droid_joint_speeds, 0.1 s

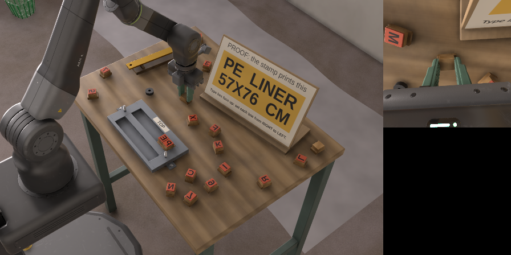R joints -10 46 89 1 44 -2, 556 25 25, 0 1 -100, 20 -98 -1, 26. Torso joints 429. Base. Camera -72 -870 1114, 39 53 -75, 81 -59 0

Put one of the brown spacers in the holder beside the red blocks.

[0.00, -0.19, -0.02, 0.00, 0.21, 0.01, 0.88, -0.001, 0.000, 0.000, 0.00]
